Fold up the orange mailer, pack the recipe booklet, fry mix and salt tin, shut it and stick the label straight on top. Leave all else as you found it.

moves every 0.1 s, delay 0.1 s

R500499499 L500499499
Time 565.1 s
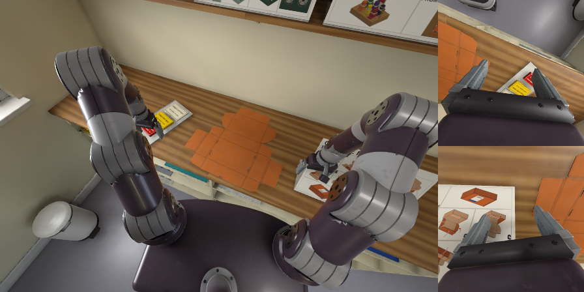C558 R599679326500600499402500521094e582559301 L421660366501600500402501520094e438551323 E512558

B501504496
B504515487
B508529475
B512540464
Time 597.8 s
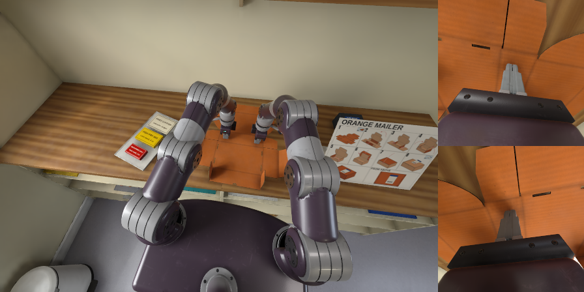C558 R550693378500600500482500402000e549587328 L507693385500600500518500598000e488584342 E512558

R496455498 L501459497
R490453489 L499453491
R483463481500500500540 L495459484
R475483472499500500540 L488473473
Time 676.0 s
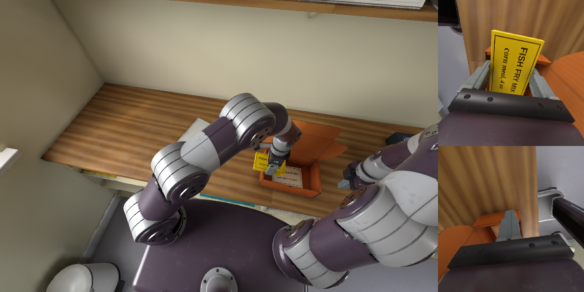C557 R618664306500600500475500403000e587549282 L558671333498600500525500597080e514568306 E512558

L545504494
L541506497
L524505498
L507502499
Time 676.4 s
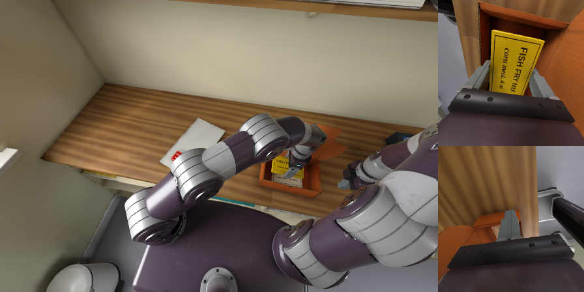C557 R618664306500600500475500403000e586549282 L574673331499600500525500597080e522579305 E512558

hold
hold
hold
hold
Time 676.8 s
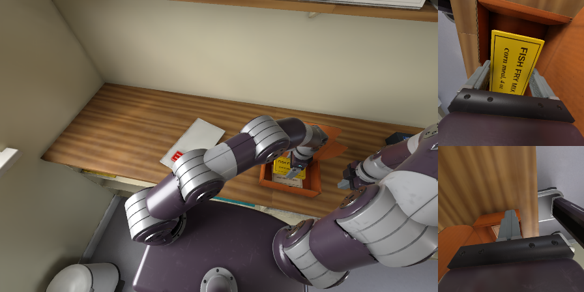C557 R618664306500600500475500403000e587549282 L574674331500600500525500597080e522579305 E512558

L500512500
L499524500
L499529499
L499528499
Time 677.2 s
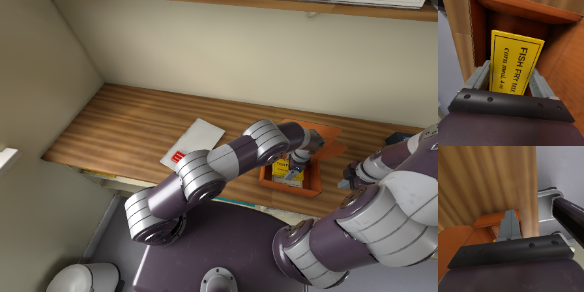C557 R618664306500600500475500403000e587549282 L575682331499600500525500597080e524585306 E512558

L499525499
L499520499
L499514499
L499509499
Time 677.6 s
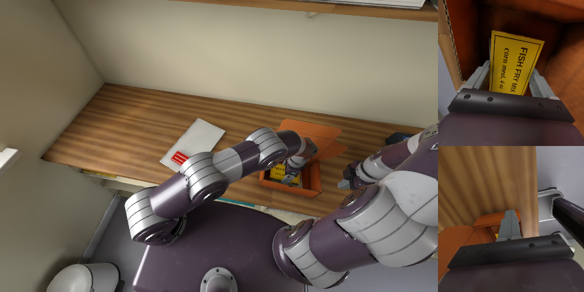C557 R618664306500600500475500403000e587549282 L575692331499600500525500597080e525592306 E512558

L498504500
L498501500500500499513
L499499499
hold
